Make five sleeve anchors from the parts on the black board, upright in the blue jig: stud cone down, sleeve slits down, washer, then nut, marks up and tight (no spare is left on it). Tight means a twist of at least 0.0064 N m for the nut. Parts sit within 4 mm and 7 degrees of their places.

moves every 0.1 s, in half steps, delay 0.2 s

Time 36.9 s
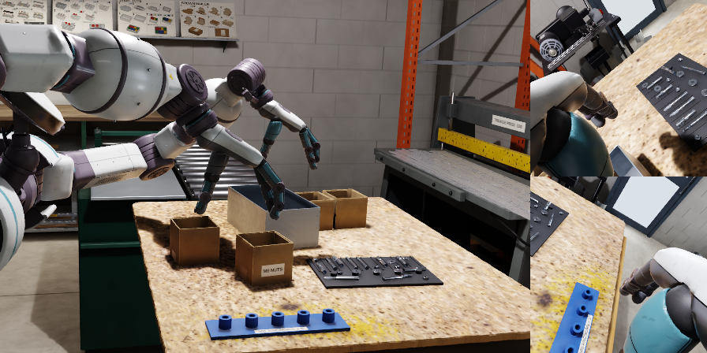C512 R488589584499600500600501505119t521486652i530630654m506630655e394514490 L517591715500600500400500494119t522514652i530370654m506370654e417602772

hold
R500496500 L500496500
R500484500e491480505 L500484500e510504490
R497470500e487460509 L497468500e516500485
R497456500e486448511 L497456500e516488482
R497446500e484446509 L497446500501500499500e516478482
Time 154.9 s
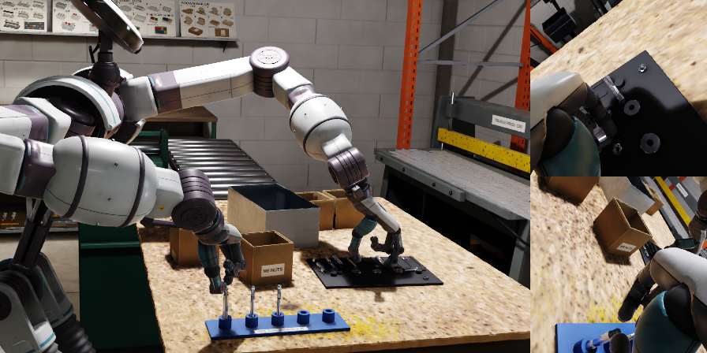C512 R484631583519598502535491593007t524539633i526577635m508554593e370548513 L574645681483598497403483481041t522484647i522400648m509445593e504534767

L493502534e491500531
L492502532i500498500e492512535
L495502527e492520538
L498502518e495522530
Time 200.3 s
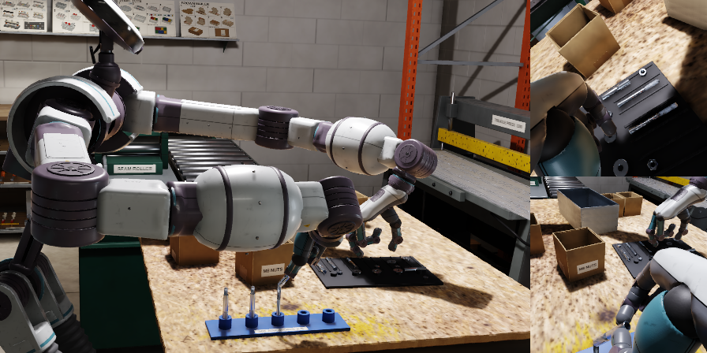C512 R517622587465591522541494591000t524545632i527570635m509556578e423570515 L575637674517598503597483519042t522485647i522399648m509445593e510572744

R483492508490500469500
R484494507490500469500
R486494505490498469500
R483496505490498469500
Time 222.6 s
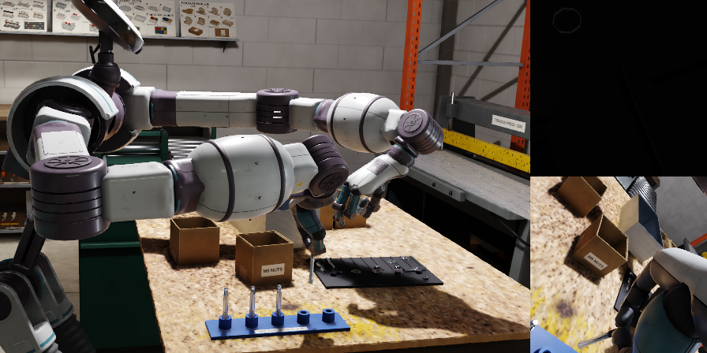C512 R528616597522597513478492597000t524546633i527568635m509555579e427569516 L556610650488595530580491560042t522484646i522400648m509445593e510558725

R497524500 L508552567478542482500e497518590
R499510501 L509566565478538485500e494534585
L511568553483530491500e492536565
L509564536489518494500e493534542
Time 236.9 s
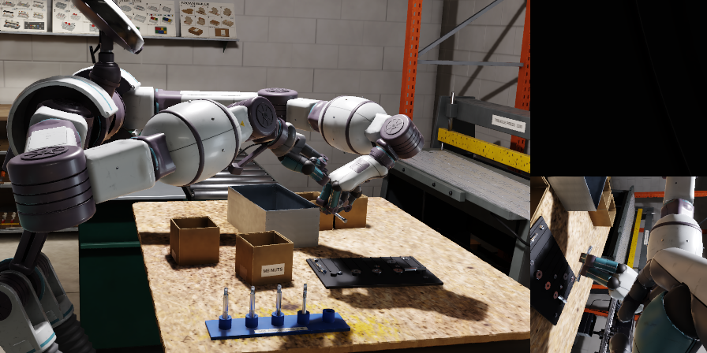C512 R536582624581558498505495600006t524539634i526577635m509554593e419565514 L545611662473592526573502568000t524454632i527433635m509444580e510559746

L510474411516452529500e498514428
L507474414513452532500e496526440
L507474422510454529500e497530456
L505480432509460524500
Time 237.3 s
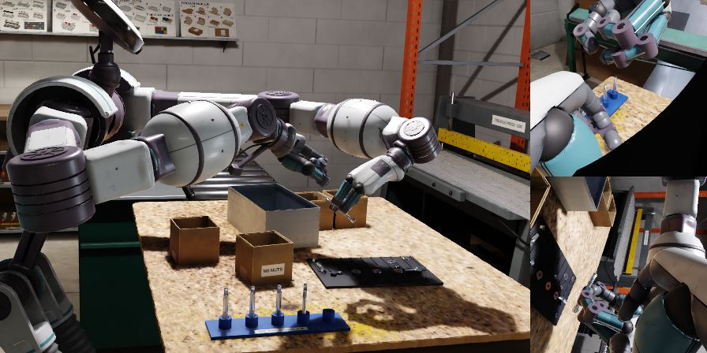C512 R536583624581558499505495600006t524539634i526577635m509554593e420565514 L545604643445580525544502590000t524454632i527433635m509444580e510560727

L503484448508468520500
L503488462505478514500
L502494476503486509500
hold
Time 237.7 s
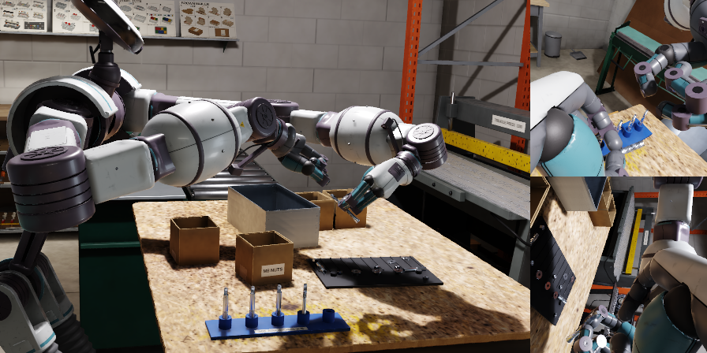C512 R536583624581558499505495600006t524539634i526577635m509554593e419565514 L545598627426566513517500599000t524454632i527433635m509444580e509565719

hold
L501500501500498500500
hold
hold
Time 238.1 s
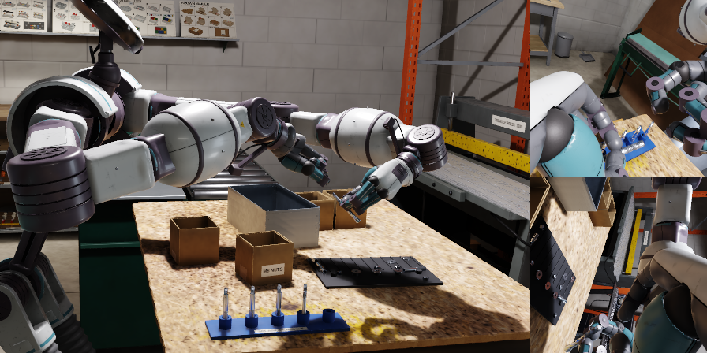C512 R536583624581558499505495600006t524539634i526577635m509554593e419565514 L545597624423563509511499599000t524454632i527433635m509444580e509565718

hold
hold
R499502499
hold
hold
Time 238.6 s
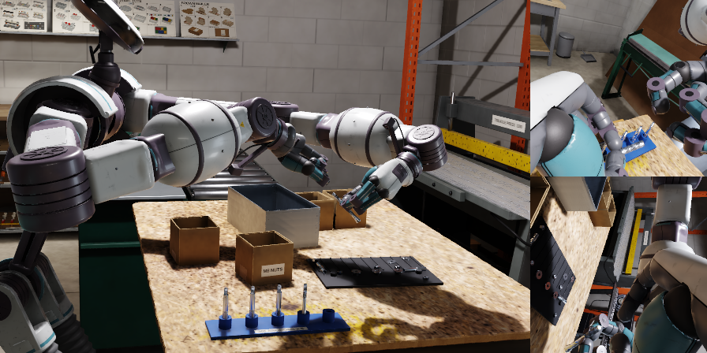C512 R536583624581558499505495600006t524539634i526577635m509554593e419565514 L545597624423563508510499600000t524454632i527433635m509444580e509565718

hold
R508514506497502497500
R514528512496504496500
R519536512496504496500e522506506 L501502499
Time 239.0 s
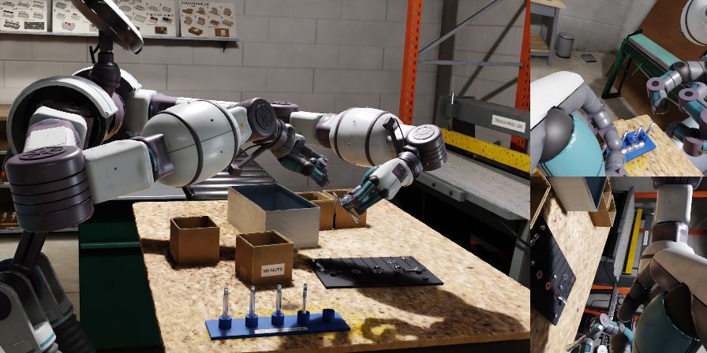C512 R537584624582557498506496600006t524539634i526577635m509554593e420565514 L545596624423563508510499600000t524454632i527433635m509444580e509565718

R524534508496504496500
R524528502
R520520498
R511512498
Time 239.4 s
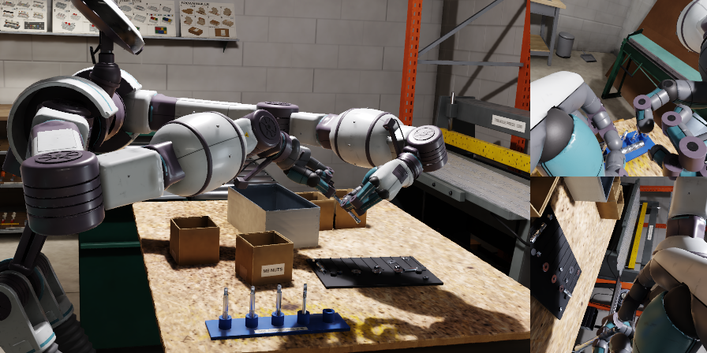C512 R542591625583555494508498600006t524539634i526577635m509554593e424567515 L546597624423563508510499600000t524454632i527433635m509444580e509566718

hold
hold
hold
hold
hold
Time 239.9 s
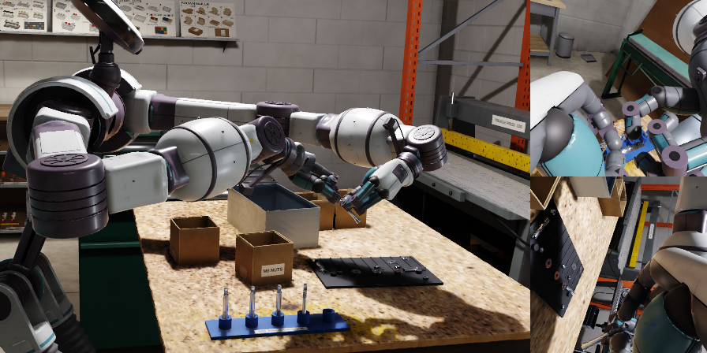C512 R543592625583555494508498600006t524539634i526577635m509554593e425567516 L546597624423563508510499600000t524454632i527433635m509444580e509565718

R499498501
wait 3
Rt500504499i500497500
R500502497t500505499i500495500
Rt500505500
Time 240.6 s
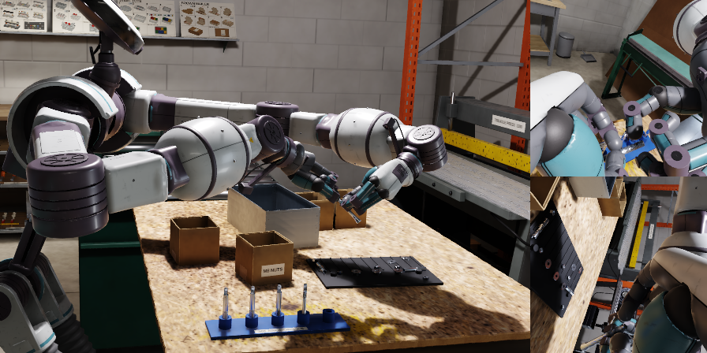C512 R543592625583555494508498600005t524540634i526576635m509554593e425567516 L545597624423563508510499600000t524454632i527433635m509444580e509566718

Rt500503500i500495500
Rt500503500i500495500
Rt500503500i500495500
Rt500500499i500499499
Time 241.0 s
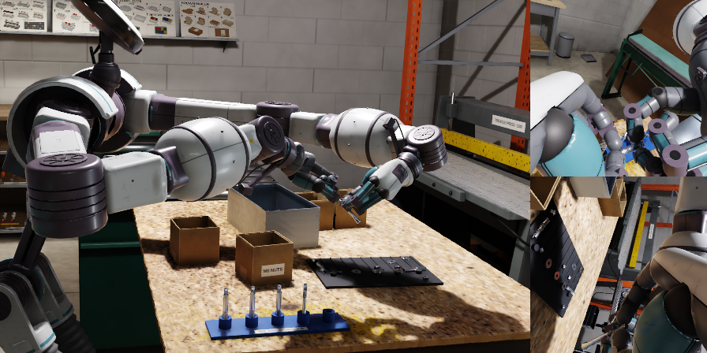C512 R543592625583555494508498600000t524545633i527570636m509554593e425567516 L545597624423563508510499600000t524454632i527433635m509444580e509566718

Rt501503497i501497497m500500497
Rt501506496i501494496m500499496 Lt500498499i501503499m500500499
Rt501507496i501493496m500499496 Lt500499500i500501500
Rt501507497m500500496 Lt500501500i500499500m500500501
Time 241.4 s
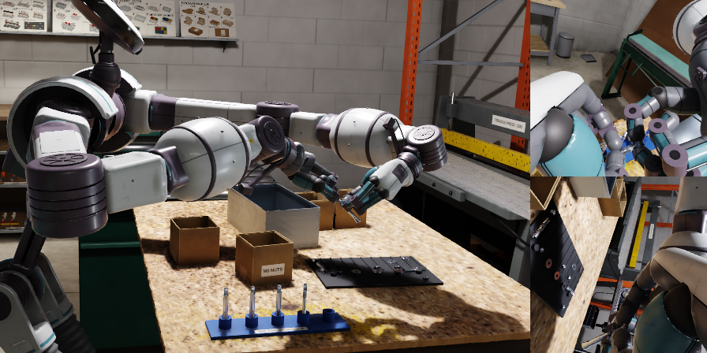C512 R543592625583555494508498600000t524545632i527569635m509554591e425567516 L545597624423563508510499599000t524454632i528433635m509444579e509566718

Rm500500496 Lm500500501
Rm500500496 Lt500501500i500499500
Rm500500496 Lt500502500i500499500
Rm500500496 Lt500504500i499496500
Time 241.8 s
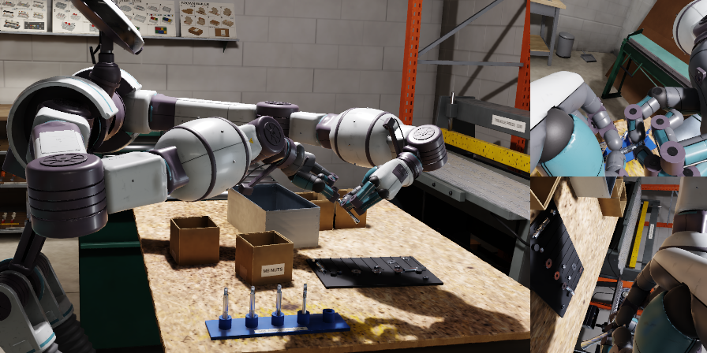C512 R543592625583555494508498600000t524546632i527569634m509553586e425567516 L546597624423563508510499600000t524455632i527431635m509444580e509565718

Lt500507500i499492499m500501504
Ri501493497m500501497 Li499492500m500501507
Lt500503501m500500507
Lm500500507
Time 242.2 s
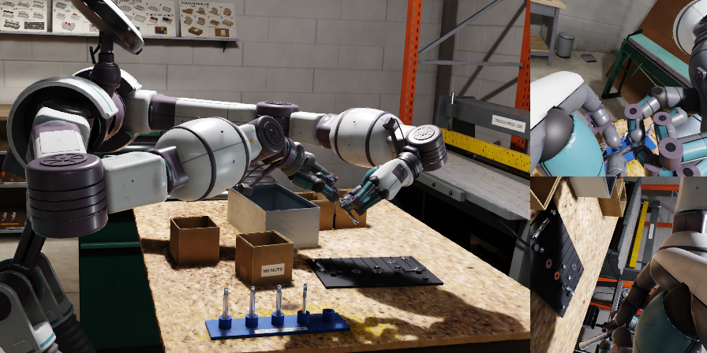C512 R543592625583555494508498600000t524546632i527568634m509554581e425567516 L546597624423563508510499600006t524461632i527424635m509445584e509566718

Rm500501498 Lm500500506
hold
hold
L503496500m500500501
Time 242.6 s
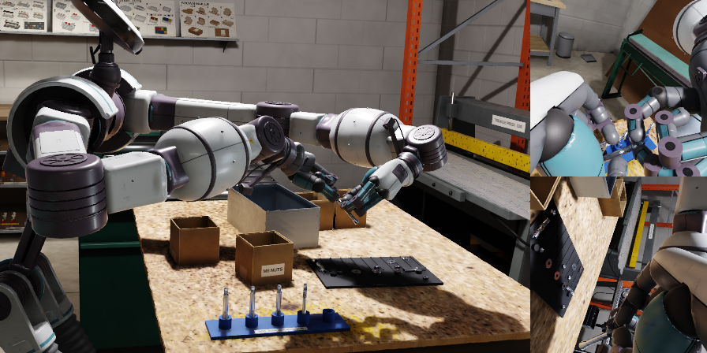C512 R543592625583555494508498600000t524546632i527568635m509555579e425567516 L546597624423563508510499600007t524462633i526422635m509445592e509566718

L520482498
R497500500 L537470498499498499500
R487504495501500504500 L534478507502486493500
R476510492501498510500 L521492522503474489500
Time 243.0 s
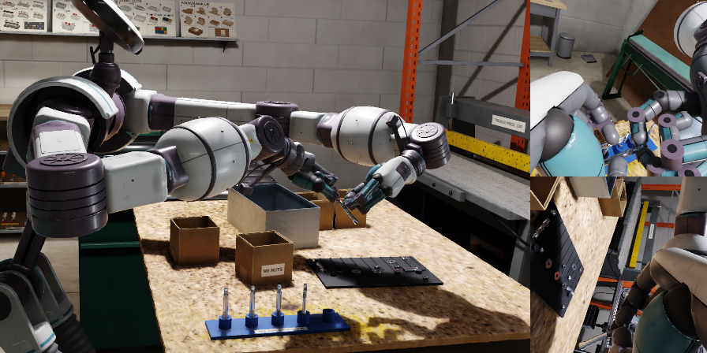C512 R543592625583555494508498600000t524546632i527568635m509555578e425567516 L548594624422563508510499600007t524461633i526422635m509445592e509565716

R478514488501498516500 L510500540503466483500e515498648
R491520473503498527500 L498506548502462482500
R504526455506498536500 L490514545501460480500
R513536438507496546500 L484526545502454479500
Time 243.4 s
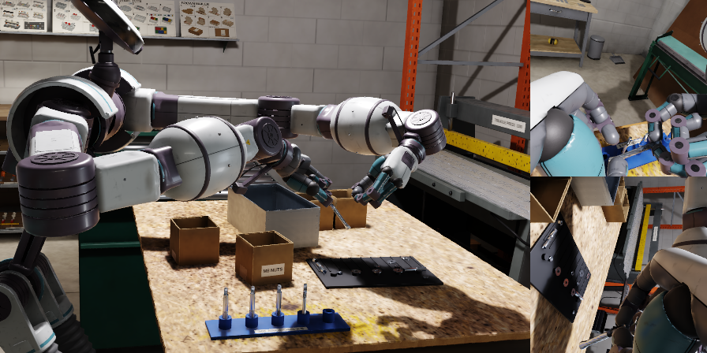C512 R539595622578562496507498600000t524546632i527568635m509555578e422566515 L553593628428570496491496600007t524461633i526422635m509445593e510562728

R518544426508496555500 L482528548505448476500e471468670
R521554423509496560500 L478530556509444475500e460442659
R519566424508496561500 L477528557512442475500e453416632
R515570437505496553500 L477528554512446478500e453398599
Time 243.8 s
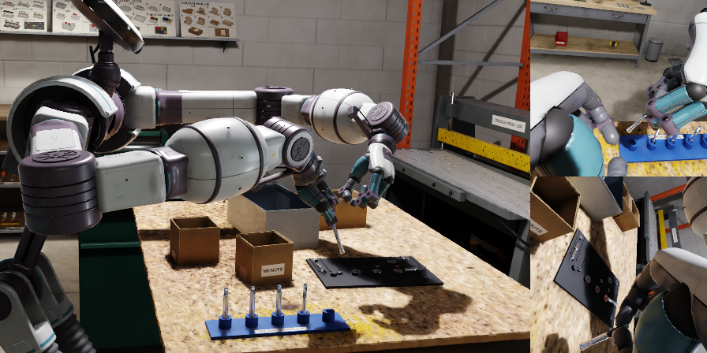C512 R540606607549587503506493600000t524546632i527568635m509555578e424566515 L550600638448582476453496588007t524461633i526422635m509445593e506556770

R511566454504496537500 L479524545512452481500
R508560468502498526500 L479526539515456483500
R505548479501500516500 L482520536516458485500
R502536493 L482520536516460488500e469394488
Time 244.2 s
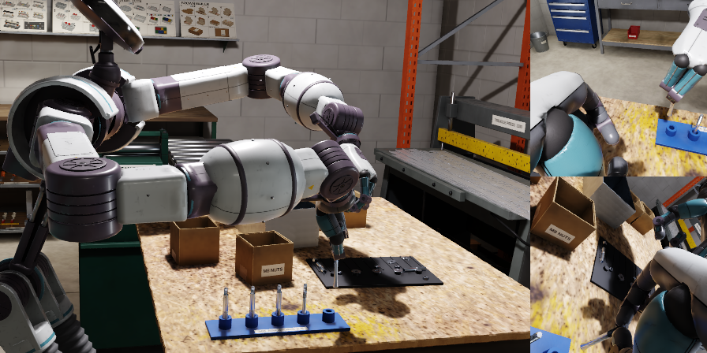C512 R541620597521597508505491599000t524546632i527568635m509555578e432571518 L547606648471590469424498565007t524461633i526422635m509445593e497533784

R500528497 L482522536517460489500e482446495
R499516501 L482528539522456491500
R501508501 L484532545526448492500
L483532546527444491500
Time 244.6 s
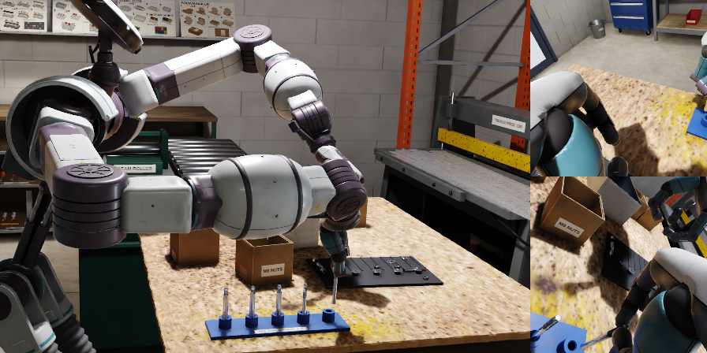C512 R541626596518598508506491599000t524546632i527568635m509555578e433572519 L544611656486595473408497539007t524461633i526422635m509445593e492518784

L482538548530444491500e509468445
L480556552530448494500e516478435
L481572556527452497500e523502440
L486580552521464499500e526520451
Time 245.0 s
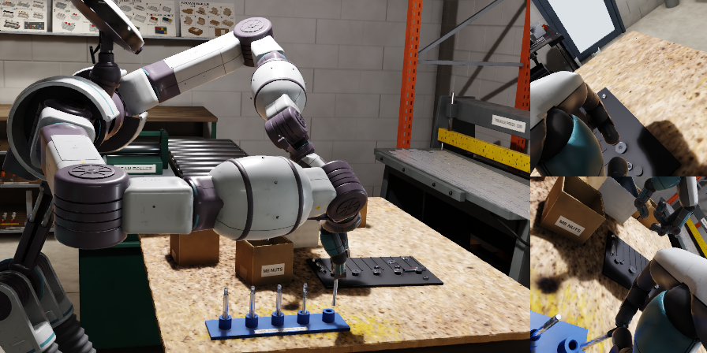C512 R541626596519598508506491599000t524546632i527568635m509555578e433572519 L540620667499599488400499500007t524461633i526422635m509445593e493513775

L489580541516476502500e525530465
L495562521e519526477
R499502501 L496550507
L499526501
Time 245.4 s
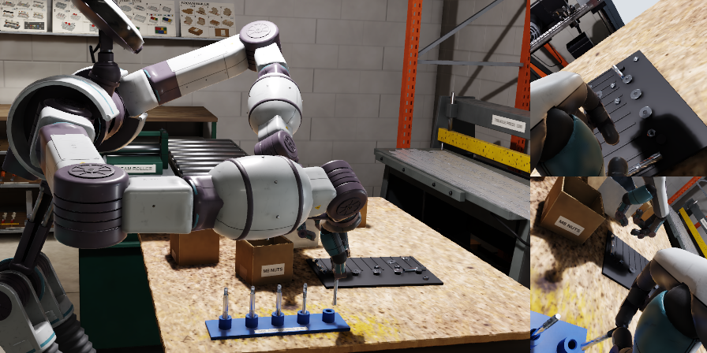C512 R542626596519598508506491599000t524546632i527568635m509555578e433572519 L538633676500600498402500481007t524461633i526422635m509445593e497517769

L501506499
hold
hold
hold
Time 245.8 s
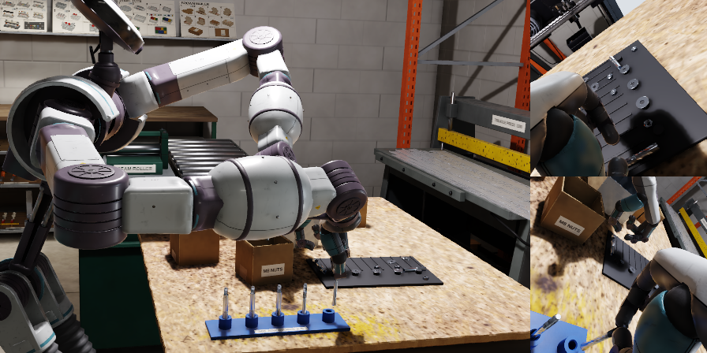C512 R542626596519598508506491599000t524546632i527568635m509555578e433572519 L538639676500600499402500481007t524461633i526422635m509445593e499521767

R496502501
R490504501500500497500
R489506500
R489504500502500496500
R490506501
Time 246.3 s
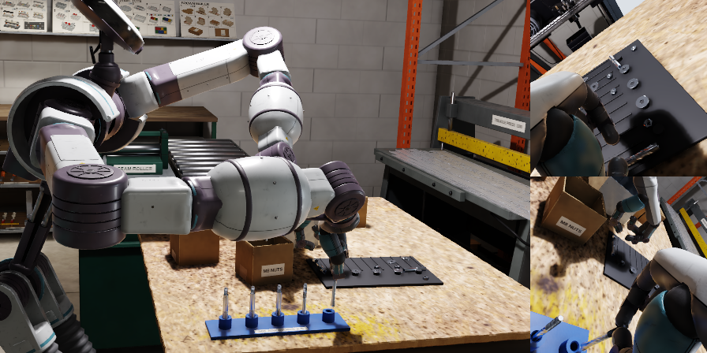C512 R540627596520598508506491599000t524546632i527568635m509555578e431572518 L538639676500600499402500481007t524461633i526422635m509445593e499521767

R493508501 L500500500
R497510500
R500510500
R500510500
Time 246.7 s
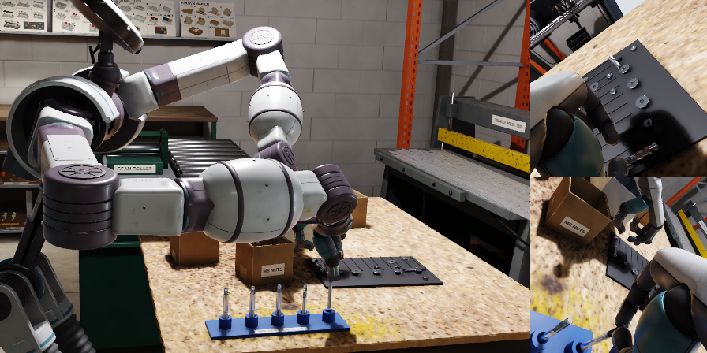C512 R539628597521597509505490599000t524546632i527568635m509555578e430572518 L538639676500600499402500481007t524461633i526422635m509445593e499521767

R500510500
R500510500
R500512500t502507498
R500512500
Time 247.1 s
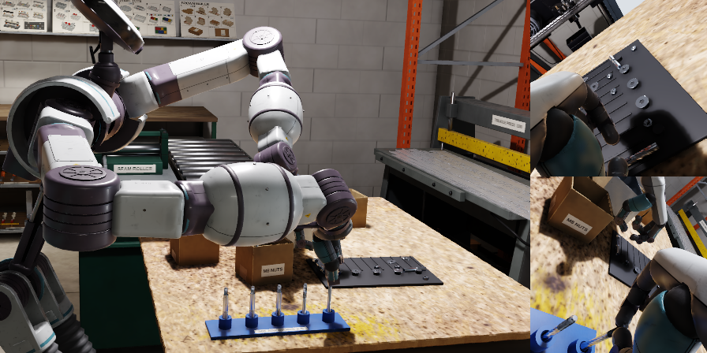C512 R539630597521597509505490599000t524546632i527568635m509555578e430573518 L538639676500600499402500481007t524461633i526422635m509445593e499521767

R500512500
R500512500
R500512500
R500510500
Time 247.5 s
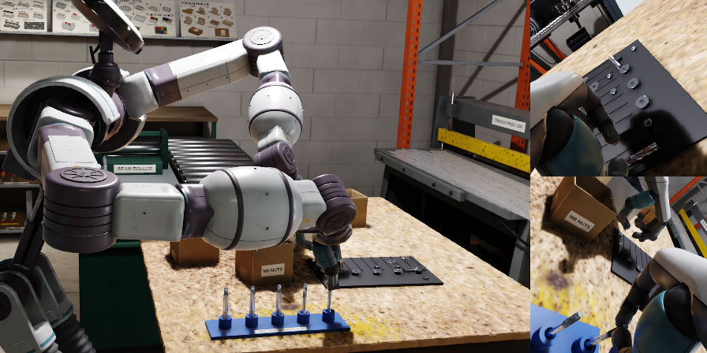C512 R539633597521597509505490599000t524546633i527568635m509555578e430574518 L538639676500600499402500481007t524461633i526422635m509445593e499521767

R500506500
hold
hold
Rt502506498i501494497
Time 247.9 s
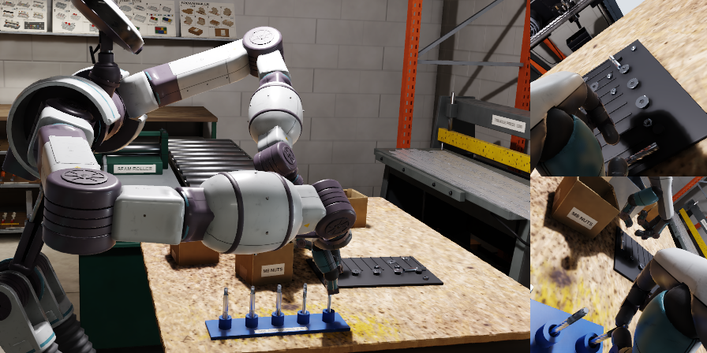C512 R539635596521597509505490599000t524546633i527568635m509555578e430574518 L538639676500600499402500481007t524461633i526422635m509445593e499521767

Rt501502499i501498499
Rt500499500i500501500
hold
Rt500499500
Ri500501500
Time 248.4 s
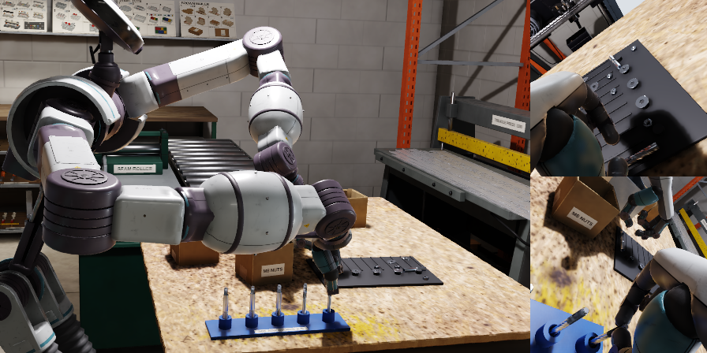C512 R539635597521597509505490599000t524545633i528570635m509555578e430574518 L538639676500600499402500481007t524461633i526422635m509445593e499521767

Rt500498500i500502500
Rt500494500i499507500m500499503
Rt500494500m500500507
Rt500497500m500500507
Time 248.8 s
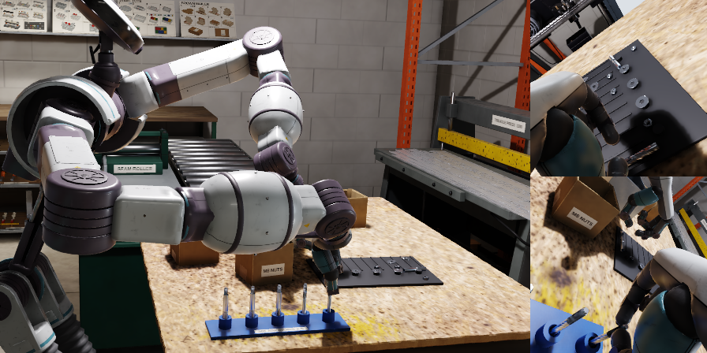C512 R539635597521597509505490599000t524544633i527571635m509555578e430574518 L538639676500600499402500481007t524461633i526422635m509445593e499521767

Rm500500508
Rm500500507
R500498500m500500506
R500496500
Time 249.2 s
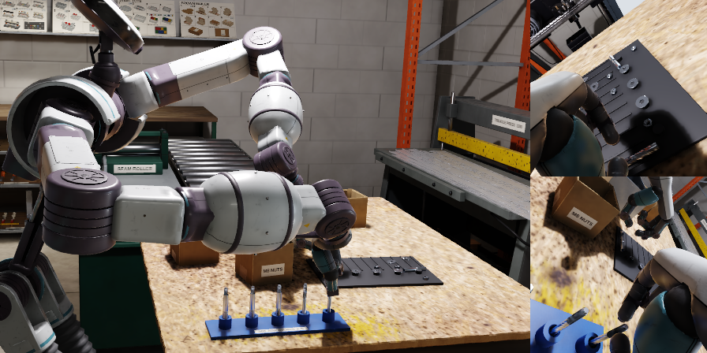C512 R539635597521597509505490599007t524539633i526577635m509555588e430574518 L538639676500600499402500481007t524461633i526422635m509445593e499521767

R500490500
R500476500
R500460500e497484497
R500466500
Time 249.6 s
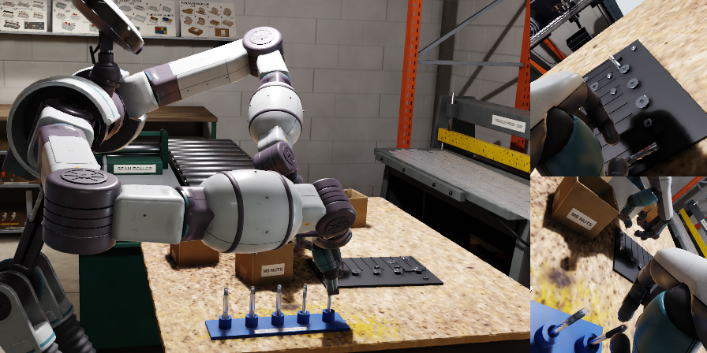C512 R539633596521597509505490599007t524539633i526577635m509555592e430574518 L538639676500600499402500481007t524461633i526422635m509445593e499521767

R500484500
hold
hold
hold
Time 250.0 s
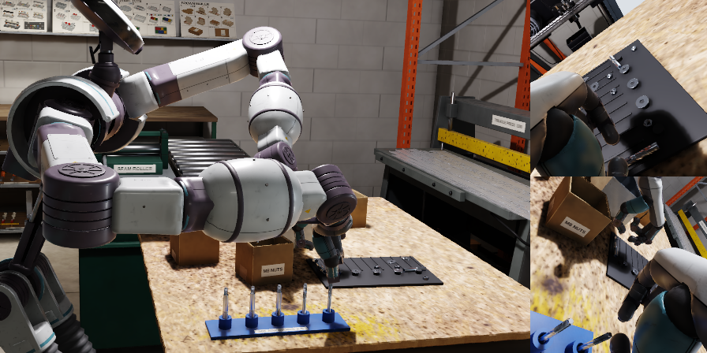C512 R539628597521597509505490599007t524539633i526577635m509555592e430572517 L538639676500600499402500481007t524461633i526422635m509445593e499521767

L504510499
L509522497
L511534495
L511538495501500499500
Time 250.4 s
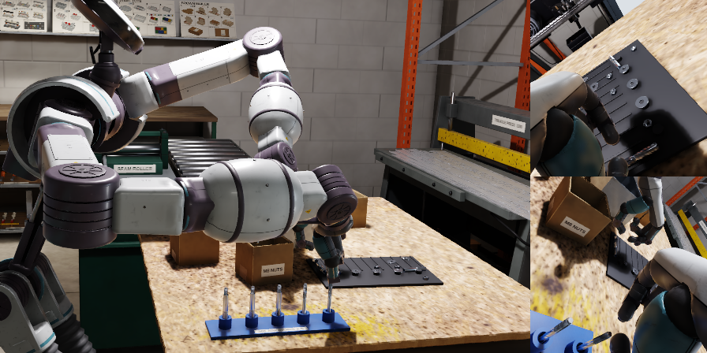C512 R539628597521597509505490599007t524539633i526577635m509555592e430572518 L539639676500600499402500481007t524461633i526422635m509445593e499521767

L509536497
L504530499e510534502
L503522500500500500500e508538509
L501516501e505532514
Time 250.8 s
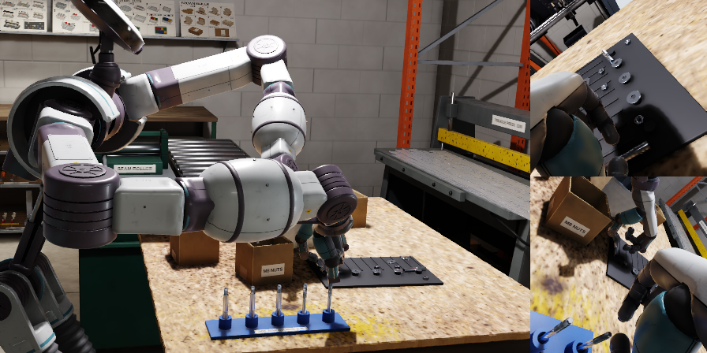C512 R539628596521597509505490599007t524539633i526577635m509555592e430572518 L541647675500600500402500481007t524461633i526422635m509445593e503529765

L501510501e503520509
L500504500e501510501
hold
hold
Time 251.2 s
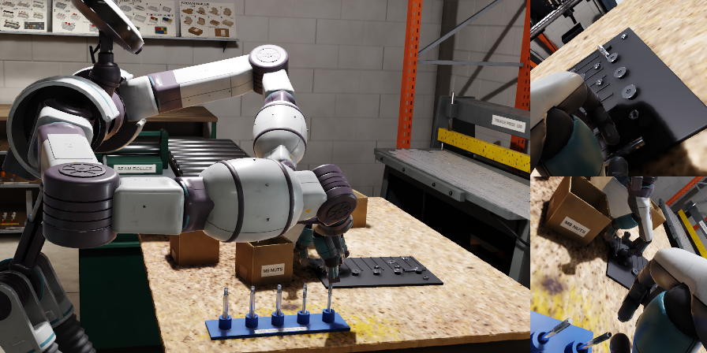C512 R539627597521597509505490599007t524539633i526577635m509555592e430572518 L541650675500600500402500481007t524461633i526422635m509445593e503534767

hold
hold
Lt500498500i500501500
L500502500t500495500i501505501
hold
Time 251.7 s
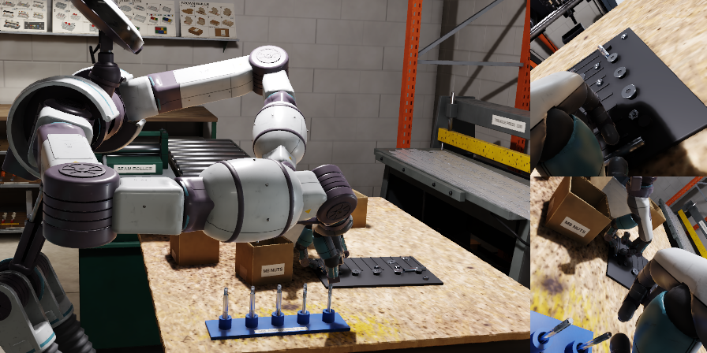C512 R539628597521597509505490599007t524539633i526577635m509555592e430572518 L541650675500600500402500481007t524461633i526422635m509445593e503534767

Lt500496500i501505500
Lt500497500i500505500
Lt500497500i500505500
Lt500497500i500505501
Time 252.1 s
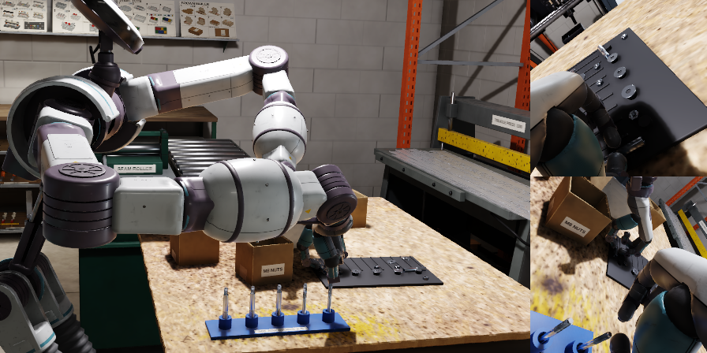C512 R539628597521597509505490599007t524539633i526577635m509555592e430572518 L541650675500600500402500481000t524456634i527429635m509445593e503534767

Lt500500499i500501499
Lt500498498i500502498m500500498
Lt501497498i501503497m500501496
hold
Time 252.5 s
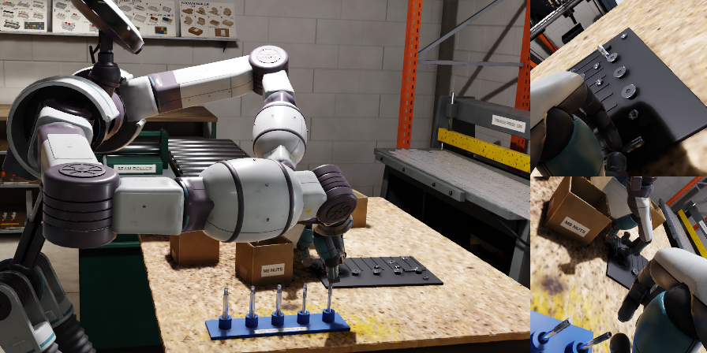C512 R539628597521597509505490599007t524539633i526577635m509555592e430572518 L541651675500600500402500481000t524456633i527430636m509445592e503534767

L500502500t501496498i501504498m500500496
Lt500496498m500500496
hold
Lm500500496
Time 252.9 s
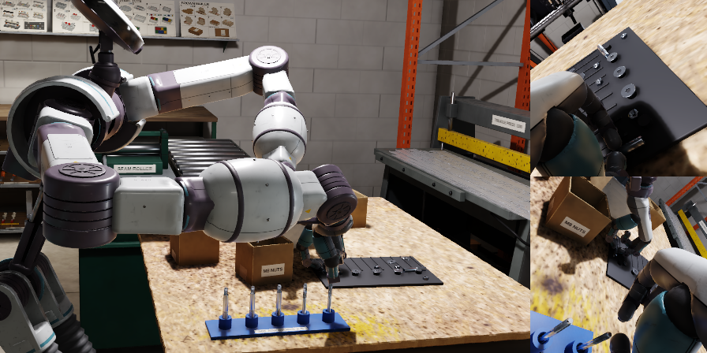C512 R539628597521597509505490599007t524539633i526577635m509555592e430572518 L541651675500600500402500481000t524455633i528430635m509446587e503534767

hold
Lm500500496
hold
Lm500499497
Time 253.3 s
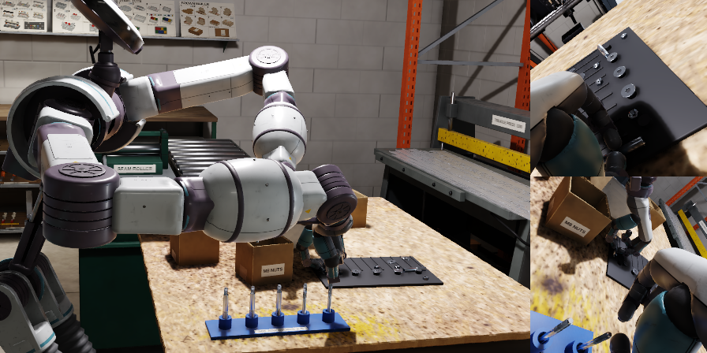C512 R539628597521597509505490599007t524539633i526577635m509555592e430572518 L541651675500600500402500481000t524455633i528430635m509446582e503534767

R500496500
R500478500 L500496500
R503456506503502503500 L500492500
R508440526512512510500 L500484500
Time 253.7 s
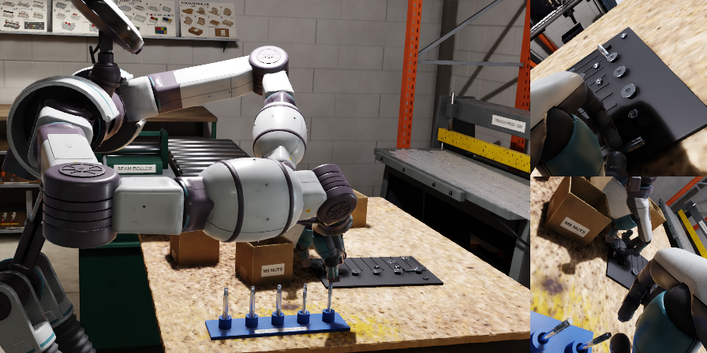C512 R539626597521597509505490599007t524539633i526577635m509555592e430571517 L541651675500600500402500481000t524455633i528430635m509445580e503534767

R511434547522520521500 L501478501
R515434560530524526500 L513464505
R516438567536528527500 L522448509e485464517
R516442567537530525500e514498506 L524422511497500500500e477448525
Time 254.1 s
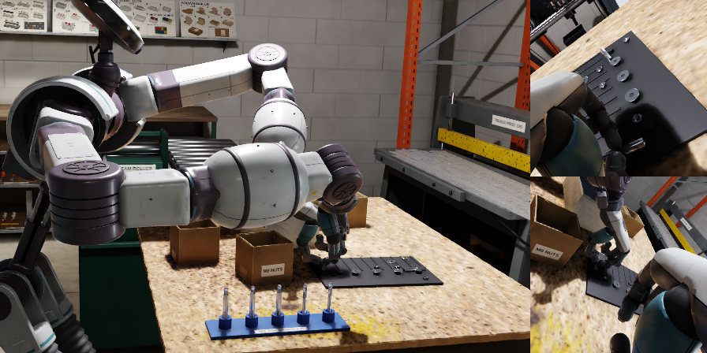C512 R541612605511597520520478596007t524539633i526577635m509555592e434571519 L542646676500600500402500481000t524455633i528430635m509445580e502531768

R513442567540530523500e508498503 L520398506494500500500e469442534
R509444563542528518500 L509382495486500497500e465444544
R508454558540526517500 L498386480475500496500e469460551
R510456551535524511500 L494396456461500493500e471486554
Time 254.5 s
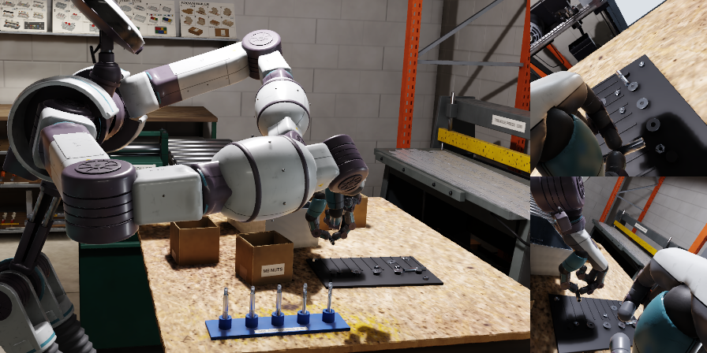C512 R543600620501589545544459580007t524539633i526577635m509555592e436571520 L546626676501600494402500481000t524455633i528430635m509445580e496520775

R507470543531520509500 L492422436449500493500e486518552
R506476533525516506500 L494442423442500491500e500542544
R505482523518512502500e493508498 L494456418441500490500e506560533
R501496513510506502500 L492470425448500491500e513570523
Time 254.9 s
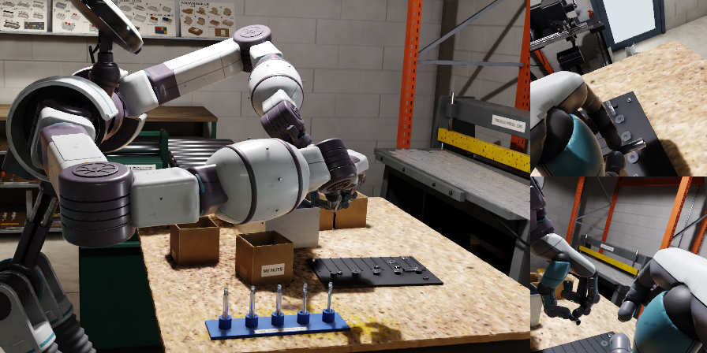C512 R545592630502578562557448563007t524539633i526577635m509555592e436572520 L545608665506594467402500481000t524455633i528430635m509445579e492519783

R503494503 L494468435454498491500e512562516
L493484452465500495500
R500498500 L494486464473500495500
L496496481484500498500
